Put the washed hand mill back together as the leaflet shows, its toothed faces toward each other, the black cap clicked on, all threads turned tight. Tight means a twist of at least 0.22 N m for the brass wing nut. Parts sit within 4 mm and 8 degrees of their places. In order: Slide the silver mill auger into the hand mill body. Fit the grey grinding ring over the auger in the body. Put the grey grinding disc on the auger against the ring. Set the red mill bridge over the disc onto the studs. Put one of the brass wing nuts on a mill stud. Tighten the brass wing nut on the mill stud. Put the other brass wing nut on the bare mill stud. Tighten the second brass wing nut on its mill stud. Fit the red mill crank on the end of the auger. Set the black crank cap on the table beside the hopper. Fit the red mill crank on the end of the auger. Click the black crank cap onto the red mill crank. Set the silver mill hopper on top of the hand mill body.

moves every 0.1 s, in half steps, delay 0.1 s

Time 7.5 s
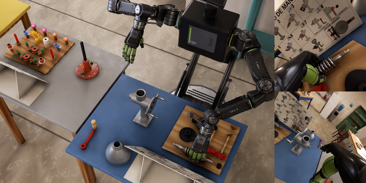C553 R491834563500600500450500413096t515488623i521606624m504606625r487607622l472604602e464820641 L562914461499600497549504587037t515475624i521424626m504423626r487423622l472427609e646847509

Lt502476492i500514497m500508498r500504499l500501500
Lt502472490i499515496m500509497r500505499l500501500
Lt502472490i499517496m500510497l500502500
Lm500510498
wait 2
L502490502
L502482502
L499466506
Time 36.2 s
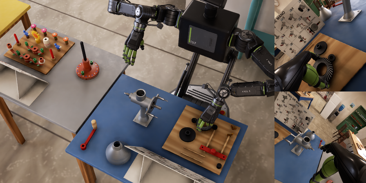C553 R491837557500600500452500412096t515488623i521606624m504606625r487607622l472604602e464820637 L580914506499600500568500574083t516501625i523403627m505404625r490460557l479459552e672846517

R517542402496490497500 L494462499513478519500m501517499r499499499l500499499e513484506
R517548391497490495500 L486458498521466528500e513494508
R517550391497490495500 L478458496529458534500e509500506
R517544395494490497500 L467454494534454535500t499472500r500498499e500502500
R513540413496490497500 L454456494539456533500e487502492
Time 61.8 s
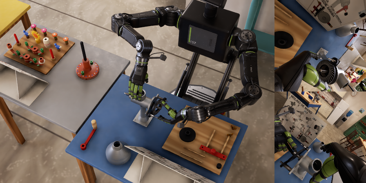C553 R497854519505600497463499407096t515488623i521606624m504606625r487607622l472604602e469825610 L521879503424505565507402517096t515512623i523397625m507394625r490459566l479461560e629854510

L485500516498502498500
L483498517
L485498516
L490498512
L495498507
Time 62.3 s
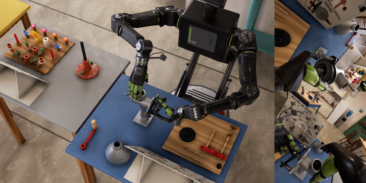C553 R497854519505600497463499407096t515488623i521606624m504606625r487607622l472604602e469825610 L516879507425507566506402517096t515512623i523397625m507394625r490459566l479461560e626854510

hold
hold
hold
Lt500494501i500504500m499505500
Li500504500
Lt500493501i500502500m500505500
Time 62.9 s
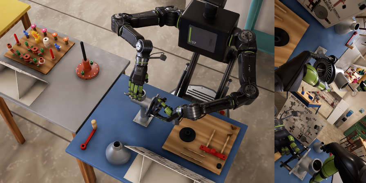C553 R497854519505600497463499407096t515488623i521606624m504606625r487607622l472604602e469825610 L516879507425507565506402517093t515508624i523401626m506398625r490459566l479461560e626854510

Lt500495501i500495499m500505500
Lm500505500
Lt500497500m500505500
Lt500497500m501500500
Lt500501500
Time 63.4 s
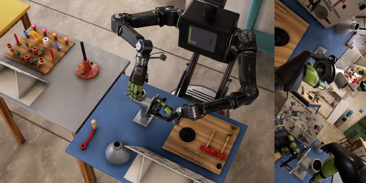C553 R497854519505600497463499407096t515488623i521606624m504606625r487607622l472604602e469825610 L516879507425507565506402517088t515503625i523398626m507402625r490459566l479461560e626854510

Lt500490501i500503501m500506500r500500499l500500499
Lt500478501i500509502m499513499r500500497l500500497
Lt501468500i500514503m499517499
Lr500500497l501500497
Lt501469499i499512502m500518499r500500497l501499498
Ll501499498
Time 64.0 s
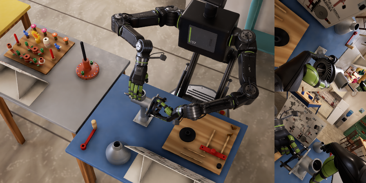C553 R497854519505600497463499407096t515488623i521606624m504606625r487607622l472604602e469825610 L516879507425507565506402517082t516500625i524402627m506404625r490460562l479460556e626854510

Lr500500497l500500498
Lt500469499l500500498
Li499511502r500499497l500500498
L502500502
L502500502504500503500r500499498l500499498
L502500502505500505500
L502502502507500507500r500499498
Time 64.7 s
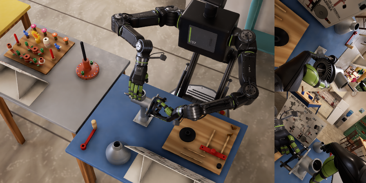C553 R497854519505600497463499407096t515488623i521606624m504606625r487607622l472604602e469825610 L516879507424504565508402515082t516500625i524402627m506404625r490459557l478459552e626855510

L502502502506500509500
L502500502507500507500
L502500502505500505500
hold
hold
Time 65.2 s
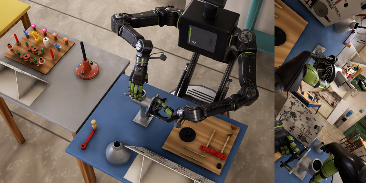C553 R497854519505600497463499407096t515488623i521606624m504606625r487607622l472604602e469825610 L516879507424498565513401512082t516500625i524403627m506404625r490458556l478459551e627858511

L501500504500496500500
L501498504496494497500
L501498504495494493500
L499498504495494493500
hold
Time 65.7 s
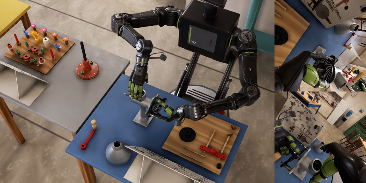C553 R497854519505600497463499407096t515488623i521606624m504606625r487607622l472604602e469825610 L516879507421504561508402516082t515500625i524403627m506404625r490458556l478459551e628856510

hold
hold
L499500504498500500500
Lt500469498i498510501m501517499r499499499l500499500
L499502504496500501500
L499502504494500501500
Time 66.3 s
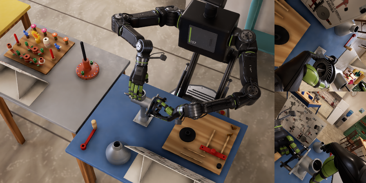C553 R497854519505600497463499407096t515488623i521606624m504606625r487607622l472604602e469825610 L516879507421505561507402517082t516500625i523403627m506404625r490458556l478459551e628855510

hold
L502502502496500501500t498468499i499508502e500492498
Le500494498
hold
L500502502498500500500t496468499m502515500
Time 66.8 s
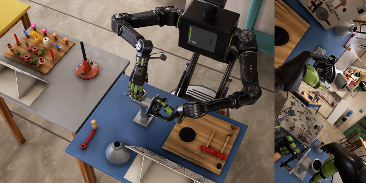C553 R497854519505600497463499407096t515488623i521606624m504606625r487607622l472604602e469825610 L516879507421506561508402520082t517501625i523403627m506405625r490457556l478458551e629854510

hold
hold
L500500502500502500500
L500500502504504503500
L500500502507504505500t495467499i499508501
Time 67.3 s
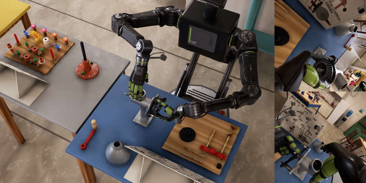C553 R497854519505600497463499407096t515488623i521606624m504606625r487607622l472604602e469825610 L516879507422505562508402518082t516501625i523404627m507405626r490457556l478458551e628854510

L500500502509504506500
L502498502507504505500
L501498504507502507500
L501500504508502512500
L501500504508502512500
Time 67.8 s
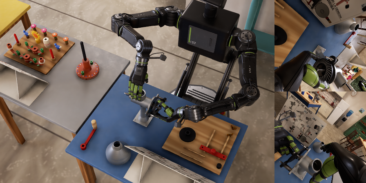C553 R497854519505600497463499407096t515488623i521606624m504606625r487607622l472604602e469825610 L516880507423498563512401511082t514501625i523403627m507405626r490457556l478458551e628857510

L501498504508500512500
L501498504506500509500
Lt499468499
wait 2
L501498504500502502500
L501496504498502500500
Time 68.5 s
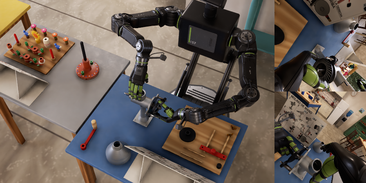C553 R497854519505600497463499407096t515488623i521606624m504606625r487607622l472604602e469825610 L516880507423492563516402508082t515501625i524403627m507405626r490457556l478458551e628860511

L501496504496500497500
L501496504495500495500
L502496502493502495500
L501496504495502495500t500467499
hold
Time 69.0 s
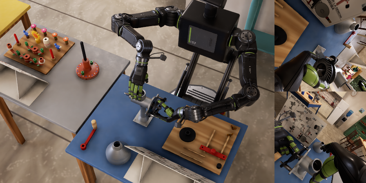C553 R497854519505600497463499407096t515488623i521606624m504606625r487607622l472604602e469825610 L516880507423499564511401512082t515501625i524403627m507405626r490457556l478458551e628857510

hold
hold
Rt518509502i501507497m500503500r500501500
Rt548539497i502520490m500516497r499508497l499502499
Rt559569479i504529482m500529491r498521491l496506496
Rt536587459i505530476m500537482r497525486l492512490
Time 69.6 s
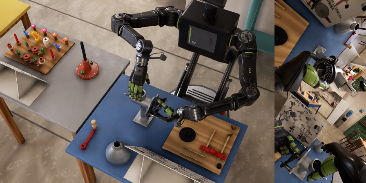C553 R497854519505600497463499407096t537499625i522612621m504612625r487609621l472605602e469825610 L516880507423500564510401513082t515501625i524403627m507405626r490457556l478458551e627856510

Rt498578456m500529481r496526482l491514488
Rt481548471l492513487 L501498504498500500500
Rt484521487i500503496m501506494r499506495l496505494
Rt492504499i497493507m500494505r500498501l498502497
Rt495488508i491463523m499457522r500478513l500493506
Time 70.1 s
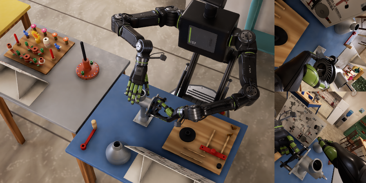C553 R497854519505600497463499407031t562600576i526640602m504652604r483642601l461620589e469825610 L516880507423501564510401513082t515501625i524403627m507405626r490457556l478458551e627856510

Rt488473513i492431525m500410508r504429513l505460514
Rt477460508i496422513m502406469r507407478l513428495 Lt501467499
Rt469458496i499450501m503440450r506429453l515432464
Rt476470494i499478497r504472454l504464457
Rt488484495i499495499r501496479l504492475
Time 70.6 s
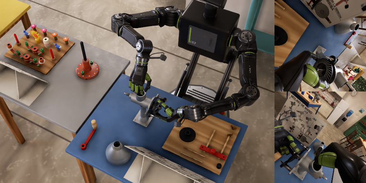C553 R497854519505600497463499407000t536562587i518557627m505546588r489544589l472546588e469825610 L516880507423501564510401513082t515501625i524403627m507405626r490457556l478458551e627856510

Rt494494498i500497499m500500496r500500493l503500494
R502498500t497497498i500498500l502500496
R503504494503500494500i501496499 L502498502498500500500
R505510485506500489500i500498499 L502496502496500497500
R506518468507502481500 L502496502493500493500
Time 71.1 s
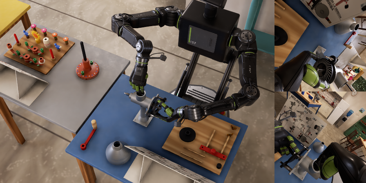C553 R497854518506600498463500407000t522545581i517550625m506544574r490540567l478538560e470825610 L516880507423501564510401514082t516501625i524403627m507405626r490457556l478458551e627856510

R508524455510504475500 L502496502492498490500
R509526447513506472500 L502496502492498490500
R510528445513506472500i500502501 L504496503492498490500
R509532449513504472500 L504496503492498490500
R509534459511504473500 L502496502493500493500
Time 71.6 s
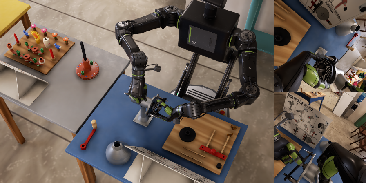C553 R500861507529596508462519409000t521544580i518546624m506544574r490540567l478538560e476829597 L516879507423510563503402519082t516501625i524403627m507405626r490457556l478458551e627853510

R508530475508504479500
R506520489504504487500
R504508499503502494500
R502502502
R501498504500500500500
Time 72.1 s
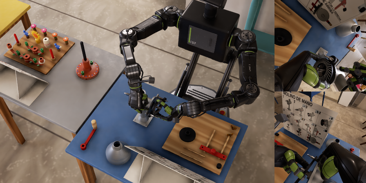C553 R502868500544589514464532412000t521544580i518548625m506544574r490540567l478538560e481834590 L516879507423513563501402521082t516501625i524403627m507405626r490457556l478458551e626851509

hold
R500498502 Lt501467498i497507501m500516498
R502502502
R504506503
R504512503
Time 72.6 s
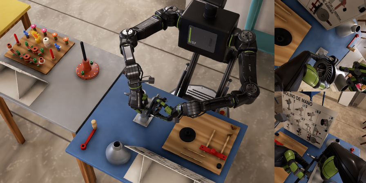C553 R502868500544589514464532412000t521544580i518548625m506544574r490540567l478538560e481834590 L516879507423513563501402521082t516501625i523403627m507405626r490457556l478458551e626851509

R504518503
R504520501
R504516501
R508512501
R508510501
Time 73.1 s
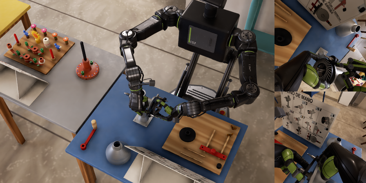C553 R503873500544589514464532412000t521544580i518547624m506544574r490540567l478538560e480837590 L516879507423513563501402521082t516501625i523403627m507405626r490457556l478458551e626851509

R506508501
R508506499i499503501
R508504499
R508502499i499504501
Ri499505502
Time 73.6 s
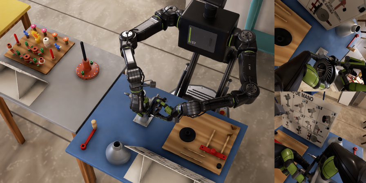C553 R503875500544589514464532412000t521544580i518545624m506544574r490540567l478538560e480837590 L516879507423513563501402521082t516501625i523403627m507405626r490457556l478458551e626851509

hold
hold
R511500498 L504498503
R513500494i498507502
R514498492 L504498503500498500500
R516498493i498509503 L504498503503498505500
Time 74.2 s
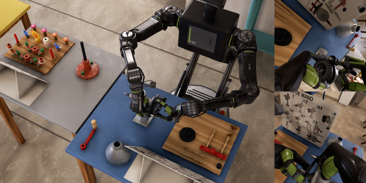C553 R503875499544589514463532413000t521544580i518544623m506544574r490540567l478538560e481837590 L516879507423513563501402521082t516501625i523403627m507405626r490457556l478458551e627852509

R517498495 L504500503508500510500
R517498495i498510503 L504502503512500514500
R518498493i498511503 L504502503513500517500
L504500503513500517500
R519498493i497512504 L504500503514500515500
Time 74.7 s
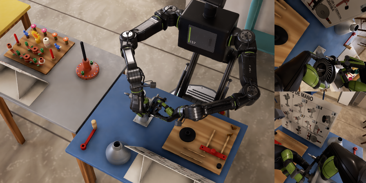C553 R503875499544589514463532413000t521544580i518544622m506544574r490540567l478538560e481837589 L516879507422499563511401513082t516500625i523403627m507405626r490457556l478458551e629858510

Ri497514505 L504500503512500512500
L502498502506500509500
Ri497512503
Ri498513503
hold
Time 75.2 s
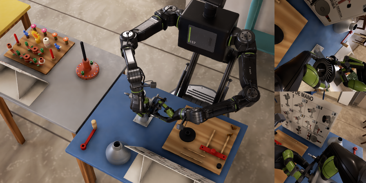C553 R503875499544589514463532413000t521544580i518545623m506544574r490540567l478538560e481837589 L516880507422490562518402508082t516500625i523402627m507405625r490457556l478458551e630862511

Ri498512503
L502498502500502500500t499467499
Ri498513503 L501496504497502495500e492482497
L501496504495500493500
L501496504495500491500
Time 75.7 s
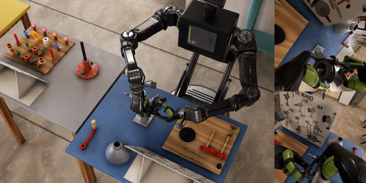C553 R503875499544589514463532413000t521544580i518544623m506544574r490540567l478538560e482837589 L516880507422495562515402510082t516500625i523403627m507405625r490457556l478458551e629860511

Ri497514504 L499496506494502491500
L499496506492502490500
Ri497515504 L499496506492502490500
Ri497517504 L499496506490500488500
L499496506490500488500
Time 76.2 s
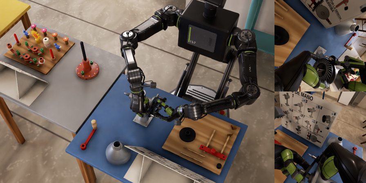C553 R503875499544589514463532413000t521544580i518544623m506544574r490540567l478538560e481837589 L516879507422507562505402517082t515501625i523403627m507405626r490457556l478458551e628854510

Ri497519504 L499496506490502488500
Ri497518504 L501496504490502486500
L501496504488500486500
Ri497519504 L504496503488500488500
L506496501490500488500
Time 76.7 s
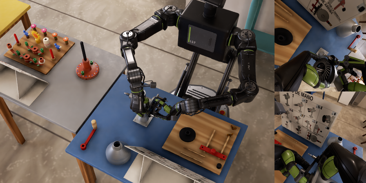C553 R503875500544589514463532413000t521544580i518545623m506544574r490540567l478538560e481837589 L515879508423519562496403525081t516499625i523402627m507404626r490457556l478458551e625849509

Ri497520504 L506496499490500486500
L506496499490500488500t498471498i499508501m500518498
Ri496521504 L509496497491500492500
L509498497495500495500
Ri496521504 Lt498474498i499509500m500517498
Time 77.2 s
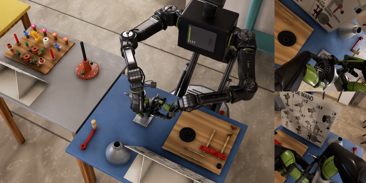C553 R504875500544589514463532413000t521544580i518546624m506544574r490540567l478538560e482837589 L515878508425529560489406531070t516492625i522407628m507408626r490457556l478458551e623844509

Ri496522504 Lt498476498i499508500
Lt498482499i500502500m500513498
Ri496523504 Lt499494500m500504499
Lt500501500i500498500m500498500
Lt500503500i500497499m500496499
Ri496524504 Lt500504500m500492500
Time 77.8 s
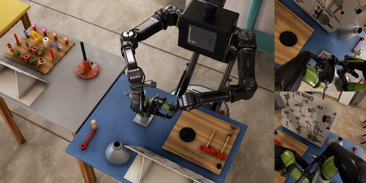C553 R504875500544589514463532413000t521544580i517546624m506544574r490540567l478538560e482837588 L515879508426530560488406532072t517494625i522408628m507408626r490457556l478458551e623844509

Lt499511500i501491498m500492500r500502504l501502503
Lt498513499i501486496r500501504l500501503
Ri496525504 Lt498512498i501484495m499497500r500502507l500501504
Lt499503500i501493498l500501502
Lr500500504l501502504
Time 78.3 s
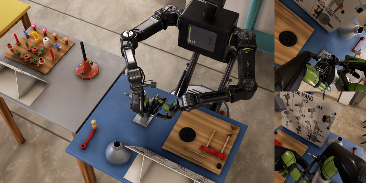C553 R504875500544589514463532413000t521544580i517546624m506544574r490540567l478538560e482837589 L515879508426530560488406532096t515510624i523396625m507399626r490459562l478459555e623844509

Ri496526504 L505498497t500497501i500501501r500500502
L507498497i500504501r500500502
L509498495r500500502l500500502
Ri496526504 L520496489
Ri496527504 L529498483r500500501
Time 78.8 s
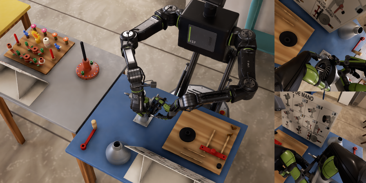C553 R504874500544589514463532413000t521544580i517547624m506544574r490540567l478538560e482837588 L517879507426530560488406532094t515508624i524398625m506399626r490459566l478461559e624844509

L536502480
L534508482l501500500
L522516488
Ri496527504 L509522495
L498518502
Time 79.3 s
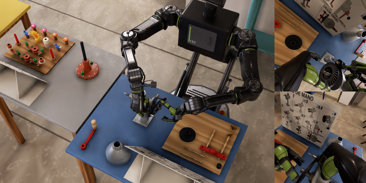C553 R504874500544589514463532413000t521544580i517547624m506544574r490540567l478538560e482837589 L523882504426530560488406532095t515509624i524398625m506399626r490460566l479461559e629847509

Ri496528504 L491508506
L486500510e486494501
L484500511e482490501
L481500513t502497501
Ri496529505 L483500515t503496501
